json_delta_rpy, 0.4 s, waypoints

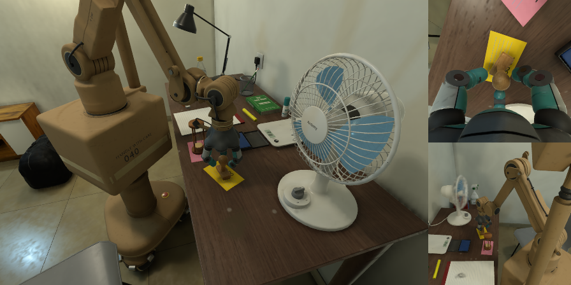R 538 13 73, 0 0 -100, 59 81 0, 45, tips 0 -33 119, 29 17 119, -28 16 120. Camera 771 -416 495, -42 69 -59, 87 50 -3

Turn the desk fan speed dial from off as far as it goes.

{"arm": {"position": {"x": 28.8, "y": -6.4, "z": 48.7}, "rotation": {"roll": 6.5, "pitch": -5.3, "yaw": -1.4}, "grip": 0.16, "thumb": {"thumb_x": 0.0, "thumb_y": 12.5, "thumb_z": 0.1}, "index": {"index_x": -11.7, "index_y": -6.5, "index_z": 1.1}, "middle": {"middle_x": 12.4, "middle_y": -7.4, "middle_z": 1.6}}}
